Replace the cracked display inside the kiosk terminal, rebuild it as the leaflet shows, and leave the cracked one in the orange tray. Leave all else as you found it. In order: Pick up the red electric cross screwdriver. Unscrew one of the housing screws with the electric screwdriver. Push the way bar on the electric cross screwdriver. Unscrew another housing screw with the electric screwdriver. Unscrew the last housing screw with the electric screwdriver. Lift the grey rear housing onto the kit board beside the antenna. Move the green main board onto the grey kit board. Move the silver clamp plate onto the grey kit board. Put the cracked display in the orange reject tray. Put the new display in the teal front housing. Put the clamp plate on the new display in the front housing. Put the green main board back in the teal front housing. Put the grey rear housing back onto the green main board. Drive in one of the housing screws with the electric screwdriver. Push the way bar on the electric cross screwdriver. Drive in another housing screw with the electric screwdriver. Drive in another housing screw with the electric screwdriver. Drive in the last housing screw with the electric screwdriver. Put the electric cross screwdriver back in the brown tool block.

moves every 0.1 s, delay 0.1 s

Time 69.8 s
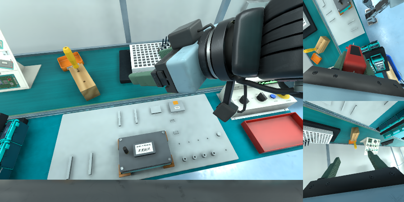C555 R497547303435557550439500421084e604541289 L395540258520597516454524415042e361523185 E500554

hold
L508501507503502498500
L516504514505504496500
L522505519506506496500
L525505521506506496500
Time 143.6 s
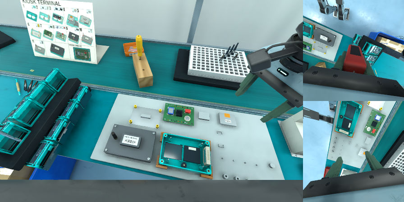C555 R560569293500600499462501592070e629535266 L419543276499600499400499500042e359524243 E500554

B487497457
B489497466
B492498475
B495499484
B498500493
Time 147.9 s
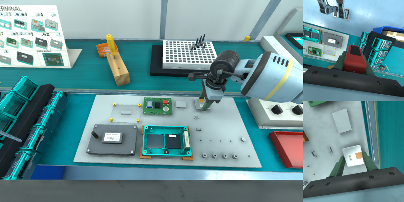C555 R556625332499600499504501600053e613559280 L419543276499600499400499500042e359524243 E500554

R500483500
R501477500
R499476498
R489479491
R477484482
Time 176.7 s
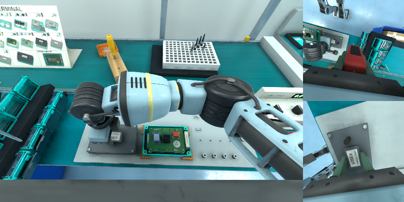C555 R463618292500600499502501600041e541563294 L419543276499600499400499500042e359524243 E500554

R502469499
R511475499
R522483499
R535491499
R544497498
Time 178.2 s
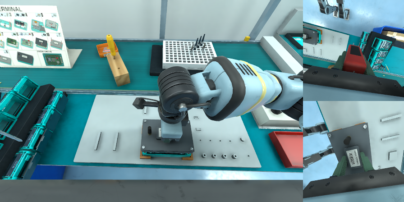C555 R512608290500600499502501600041e589559293 L419543276499600499400499500042e359524243 E500554

hold
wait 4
R500500499
R500501499
R500502499500499500500
R500504500
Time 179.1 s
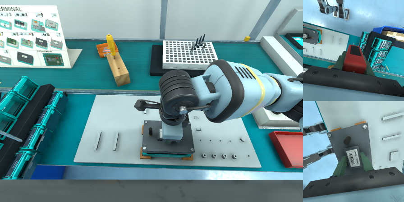C555 R512609290500600499502501600041e589560293 L419543276499600499400499500042e359524243 E500554

R500505500
R500505500
R500505500
R500505500
R500505500
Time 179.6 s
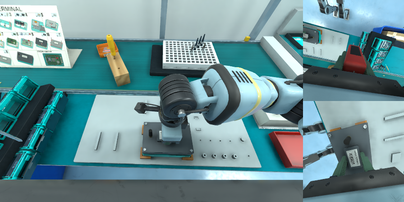C555 R512612290500600499502501600041e589561293 L419543276499600499400499500042e359524243 E500554

R501505500
R501505500
R500505500
R500504500
hold
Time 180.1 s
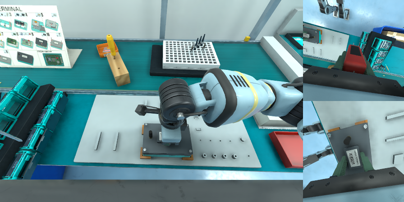C555 R512615290500600499502501600041e590563292 L419543276499600499400499500042e359524243 E500554

R501501500501500500500
hold
hold
R500500500500500500500
hold
hold
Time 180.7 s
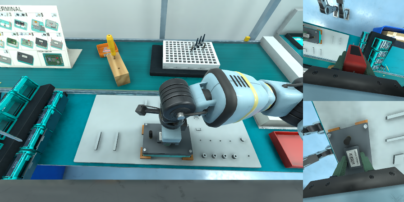C555 R512615290500600499502501600041e590563292 L419543276499600499400499500042e359524243 E500554

hold
R500500500500500500515
R500500500500500500512
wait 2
R500498500
R500493500501500500500
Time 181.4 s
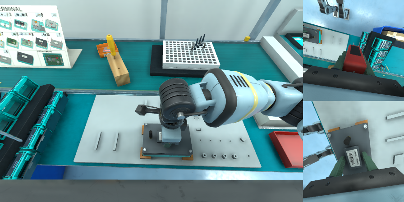C555 R512615290500600499502501600053e590563292 L419543276499600499400499500042e359524243 E500554

R500484499
R500471499
R500461501502495499530
R499456504507486497500e491465509
R497458506511479496500e490453509
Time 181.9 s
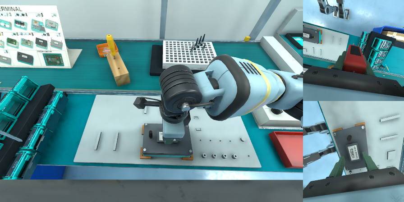C555 R512605290500600500501500600054e589557294 L419543276499600499400499500042e359524243 E500554

R496465507514474495500e489456506
R496473507515472494500e492457503 L504499502500498500500
R496477507515472494500e494463501 L515499508500494500500
R496478508514472495500e496472498 L526499515500491500500
R495478508514471495500 L534499520500487500500
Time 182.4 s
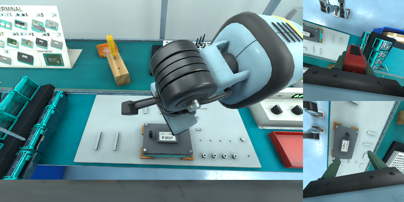C555 R510584294503596527452477585083e584533297 L422543277499600499400499496042e361523246 E500554

R495478508515472495500 L540500523500484500500
R495479507515472494500 L542501524499483500500e528482536
R494478507515472494500 L542500524499484500500e530483534
R493478506515472495500 L543499524500483500500e532484532
R493478506515472495500 L543500524500483499500e534485529
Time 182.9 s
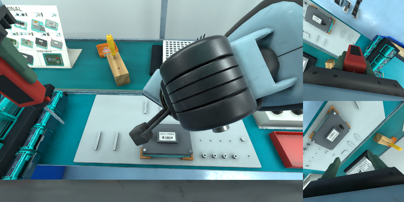C555 R507573298490585551414467539083e586523294 L443543289498600498405498468042e374514265 E500554

R493478506515472495500 L543500525501483500500e536486527
R493478505515471495500e520500492 L543500525501483500500e538487525
R493478504515471494500 L543499525500483500500e539488522
R493479504514472494500 L542499524500483499500e539491520
R492478504515472495500 L540499523500484499500e539492517
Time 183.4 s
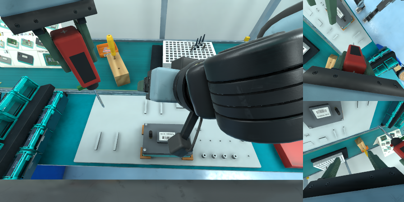C555 R503562301468572561405472485083e595520290 L464544301499600498418498442042e395507280 E500554

R492478503515472495500 L536500521500486500500e537493514
R494480502514474495500 L530500517500488500500e530495510
R494482502512476495500 L521499512501491500500
R494485501510480496500 L509499506
R496489501508485498500
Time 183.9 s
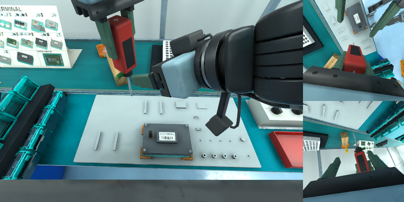C555 R499550303444560556425492434083e607520283 L484545312499600498437498423042e413503287 E500554

R498495501504493499500
R500499500 L500498500
hold
R500500500500500500500 L500499500
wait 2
R490508505
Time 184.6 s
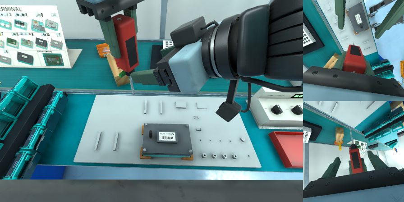C555 R498546303436557551438500422083e610520282 L485544313499600499438499422042e413503287 E500554

R480516511
R475521515
R474522516
R477519515
R482516514e483507510
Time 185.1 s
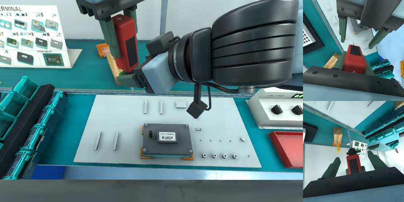C555 R488555309436558551438500422083e600525289 L485545313499600499438499422042e413503287 E500554

R492510514
R502504513
R508501512
R508500510
R506500507
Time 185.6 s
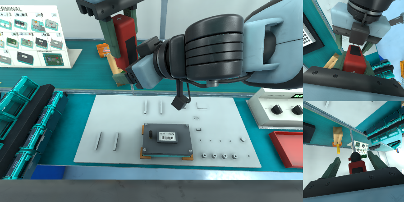C555 R485560317436557551438501422083e597528291 L485544313499600499438499422042e413503287 E500554

L499499499499500500500
hold
hold
R502495489
R506488479
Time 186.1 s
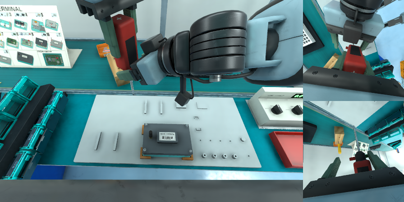C555 R486560318436557551438501422083e599529290 L485544313500600498438498422042e413503287 E500554

R516480474
R526477472499501499476
R538485474494505496500
R548495478489508493500e531481472
R553504482485511491500
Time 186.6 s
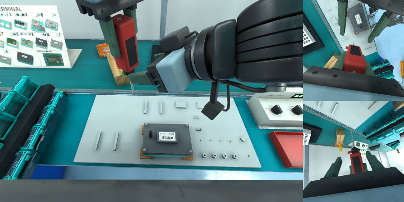C555 R498551305439561551435499424066e608522284 L485544313500600498438499422042e413503287 E500554

R555511485483513490500 L501500499500501500500
R556514487482514489500 L504505496500509500500
R557514487481515489500 L507511493500518500500
R557512486481515489500e524502473 L510517490500526500500
R556512486482514489500e521502473 L512521487501531500500
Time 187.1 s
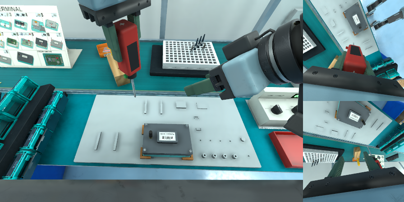C555 R527556297464584541418492443059e624519268 L487547311500600498428499431042e414505288 E500554

R556512486482514489500e519505474 L512523486501533500500
R557512485481515489500e516508476 L512524486500534500500
R556511485481514489500e515509477 L512529486500532500500
R553510486483513489500 L511534488500528500500
R544508488486511491500 L507534493500518500500
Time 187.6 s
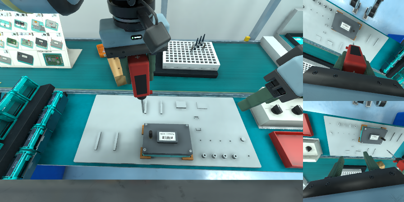C555 R558562289489598516405495470059e635523254 L493561304499600499401499486042e417514293 E500554

R533506491489509493500 L503528497500507500500
R518503495493505496500 L500515499500502500500e500504501
hold
hold
R500500500 L500499500
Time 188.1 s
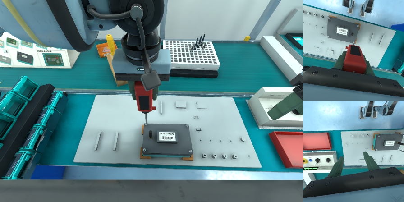C555 R573564285500600500402500482059e638526248 L495573302499600499400499503042e418520295 E500554

hold
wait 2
L500500500
L499503500
L498505500
L498506500
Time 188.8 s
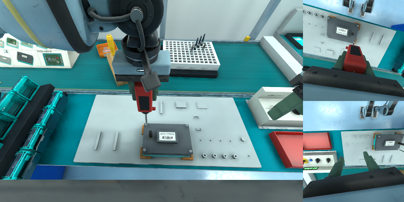C555 R573564285500600500402500482059e638526248 L495574302499600499400499503042e418520295 E500554

L500506499
L500506499
L500507500
L500508500
hold
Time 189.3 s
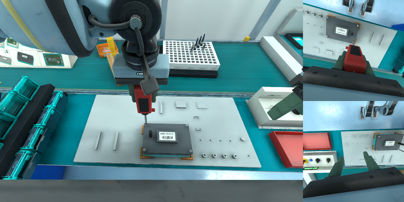C555 R573564285500600500402500482059e638526249 L494576302499600499400499503042e417521296 E500554

hold
hold
L500507500
hold
L500507500
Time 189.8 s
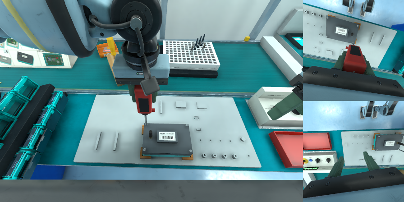C555 R573564285500600500402500482059e638526248 L495576302499600499400499503042e418521296 E500554

hold
L500508500
hold
hold
hold
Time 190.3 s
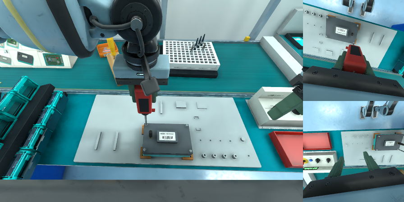C555 R573564285500600500402500482059e638526248 L495576302499600499400499503042e418522296 E500554

hold
hold
hold
L500508500
hold
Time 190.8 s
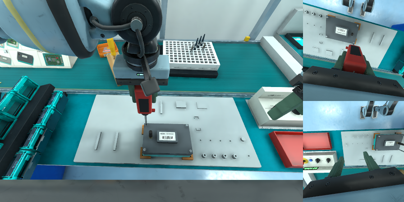C555 R573564285500600500402500482059e638526248 L495576302499600499400499503042e418522296 E500554

hold
hold
hold
hold
hold
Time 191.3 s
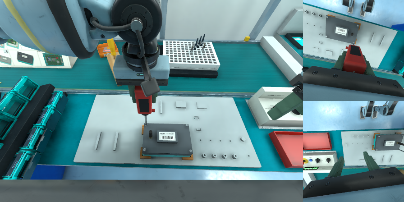C555 R573564285500600500402500482059e638526248 L495576302498600499400499503042e418522296 E500554

L500507500
L500508500
hold
hold
L499507500
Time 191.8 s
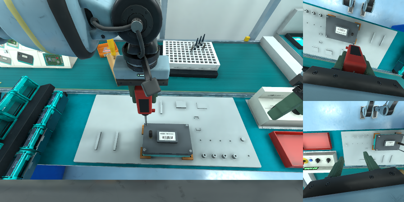C555 R573564285500600500402500482059e638526248 L495577302498600499400498501042e418522296 E500554

hold
hold
L499508500
hold
L500508500
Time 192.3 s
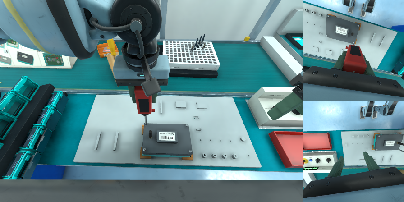C555 R573564285500600500402500482059e638526248 L494577302499600499400499501042e417522296 E500554

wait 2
L500504500500501500500
L500499500500499500500
L500494500
L500489498
L500485487
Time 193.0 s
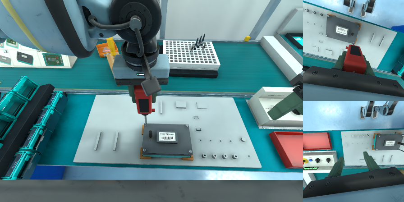C555 R573564285500600500402500482059e638526248 L494575302499600499400499500042e417521295 E500554

L499487474500501500500
L499491462500502500500
L498497454e500490497
L498504461499501500500e502493498
L499507473499501500500
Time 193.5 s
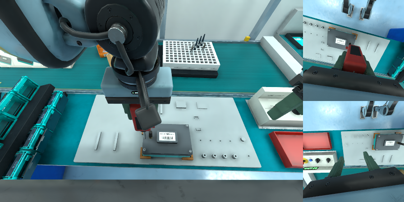C555 R573564285500600500402500482059e638526248 L493572284499600500400499502042e417517294 E500554

L500505486
hold
hold
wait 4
L500501500
L500504500
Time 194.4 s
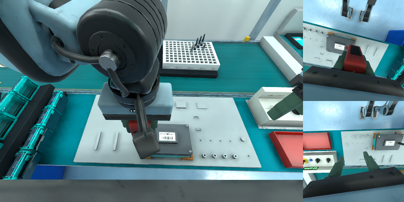C555 R573564285500600500402500482059e638526248 L493573279499600499400499502042e417517294 E500554

L500506500
L500506500
L500506500
L500506500
L500507500
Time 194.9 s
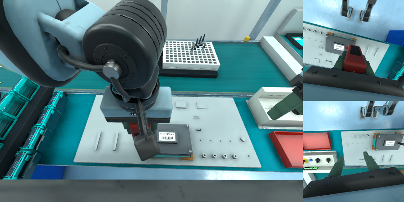C555 R573564285500600500402500482059e638526248 L493576279499600499400499502042e418518295 E500554

hold
hold
hold
hold
hold
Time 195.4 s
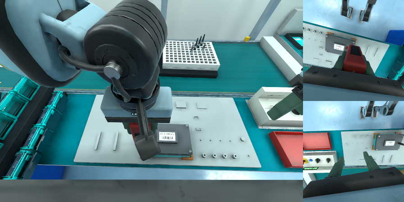C555 R573564285500600500402500482059e638526248 L493576279498600499400498502042e418518295 E500554

L499507500
hold
hold
hold
hold
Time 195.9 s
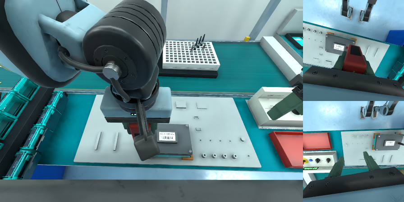C555 R573564285500600500402500482059e638526248 L493576279499600499400499502042e417519295 E500554

L500507500
hold
hold
hold
hold
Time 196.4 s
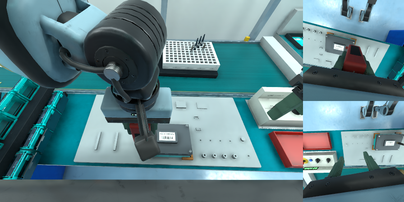C555 R573564285500600500402500482059e638526248 L493576279499600499400499502042e418519295 E500554

hold
hold
L500507500
hold
hold
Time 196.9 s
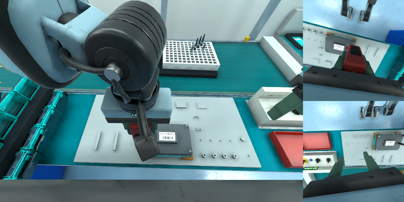C555 R573564285500600500402500482059e638526248 L493577279498600499400498502042e418519295 E500554

hold
hold
L499507500
hold
hold
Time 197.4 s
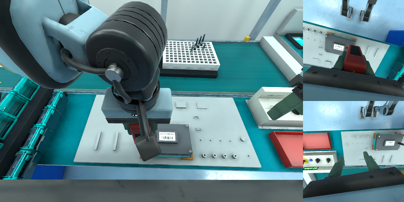C555 R573564285500600500402500482059e638526248 L493577279498600499400498501042e418519295 E500554

hold
hold
hold
hold
hold
L500506500
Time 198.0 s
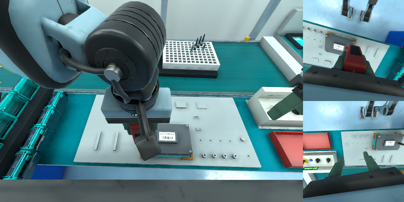C555 R573564285500600500402500482059e638526248 L493577279499600499400499501042e418519295 E500554

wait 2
L500503500500501500500
L500499499500499500500
L500494499
L501488499
L509485500
L519487500
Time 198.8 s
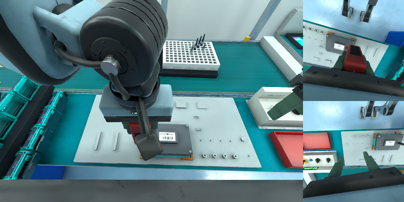C555 R573564285500600500402500482059e638526248 L493574279499600499400499500042e418518294 E500554

L532492499500501500500
L542497499
L546499498500501500500e547495501
L546499498e546495498
L544499499500501499500
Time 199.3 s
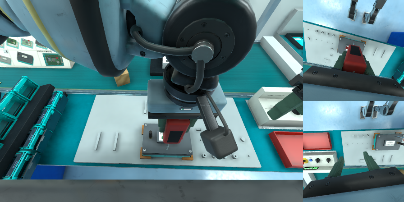C555 R573564285500600500402500482059e638526248 L511571278498600499400498501042e436515296 E500554

L541500499500501499500
L532504499
L521507499501501500500
L509505500
hold
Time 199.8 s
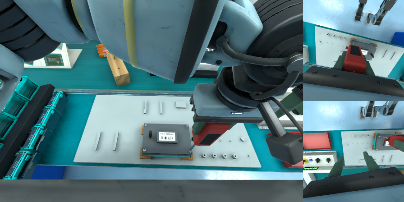C555 R573564285500600500402500482059e638526248 L531573277498600500400498503042e455516294 E500554

hold
hold
hold
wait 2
L500501500
L500504500
